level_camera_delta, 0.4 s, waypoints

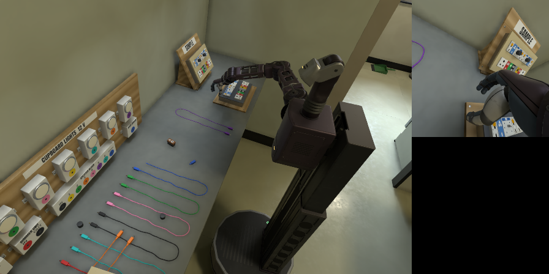R 157 917 1342, 0 100 0, -61 0 79, 46, tips 13 10 104, 20 68 106, 5 69 105, -8 34 55, -18 32 50. Base. Camera 1026, 7 70 71, 99 -10 0

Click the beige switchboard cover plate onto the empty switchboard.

R500500500500500500501t500500500i500500500m500500500r500500499l500500500 B503509518
